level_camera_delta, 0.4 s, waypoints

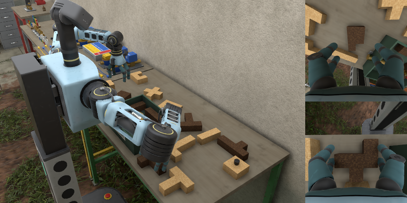R -29 814 845, -38 89 -25, -55 0 84, 98, tips 19 -57 131, 19 57 131, -19 62 129, -19 -63 129. L -210 700 1396, 0 100 0, 84 0 -54, 84, tips 19 50 131, 19 -50 131, -19 -50 131, -19 50 131. Base. Camera 1660, -2 53 85, 100 3 0

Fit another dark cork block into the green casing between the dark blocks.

R501474502501498500501t500500500i500501500m500481504r500518504 L500500500500500500501t500500500i500500500m500500500r500500500 B500500500
